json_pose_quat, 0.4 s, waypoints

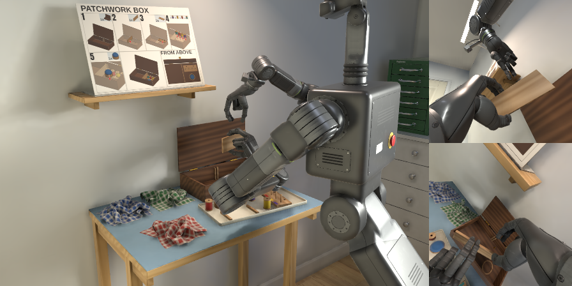R 478 -86 313, 0 0 -100, 99 10 0, 35, tips 15 22 124, 24 71 125, 6 72 125, -10 40 66, -21 39 59. L 465 -36 229, 100 10 0, 0 0 -100, 51, tips 15 -13 124, 24 -79 125, 6 -79 125, -10 -43 56, -22 -42 51. Base. Camera -393 1082 604, 62 -74 -26, -77 -64 -2
{"right": {"position": [0.478, -0.086, 0.313], "rotation": [0.001, 0.671, 0.742, -0.001], "gripper": 0.035, "thumb": [0.015, 0.022, 0.124], "index": [0.024, 0.071, 0.125], "middle": [0.006, 0.072, 0.125], "ring": [-0.010, 0.040, 0.066], "little": [-0.021, 0.039, 0.059]}, "left": {"position": [0.465, -0.036, 0.229], "rotation": [0.522, -0.526, 0.475, -0.474], "gripper": 0.051, "thumb": [0.015, -0.013, 0.124], "index": [0.024, -0.079, 0.125], "middle": [0.006, -0.079, 0.125], "ring": [-0.010, -0.043, 0.056], "little": [-0.022, -0.042, 0.051]}, "base": [0.000, 0.000, 0.000]}

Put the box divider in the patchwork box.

{"right": {"position": [0.477, -0.087, 0.300], "gripper": 0.025, "thumb": [0.015, 0.027, 0.124], "index": [0.024, 0.066, 0.125], "middle": [0.006, 0.067, 0.125]}, "left": {"position": [0.465, -0.036, 0.230], "gripper": 0.036, "thumb": [0.017, -0.032, 0.121], "index": [0.023, -0.070, 0.124], "middle": [0.006, -0.070, 0.123]}}
